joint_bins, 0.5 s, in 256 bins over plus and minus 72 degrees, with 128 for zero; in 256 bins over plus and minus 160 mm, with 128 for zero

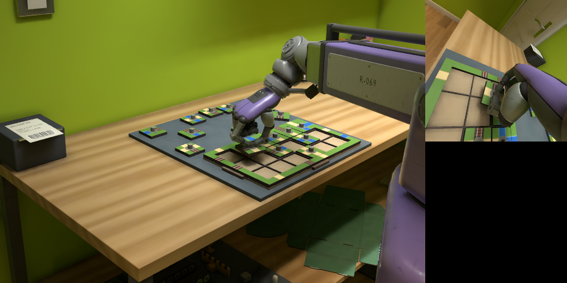R joints 52 83 50 37 -86 -99, 446 -333 44, 1 -1 -100, 74 67 0, 0, tips 18 36 104, 19 59 104, 6 34 79, -8 29 71, -17 31 63. Torso joints 664. Camera 172 699 517, 30 -87 -40, -94 -35 4

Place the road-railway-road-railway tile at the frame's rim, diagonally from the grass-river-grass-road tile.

125 126 125 127 124 120 0 128 128 128 128 128 128 128 128 128 128 128 128 128 128 128 128
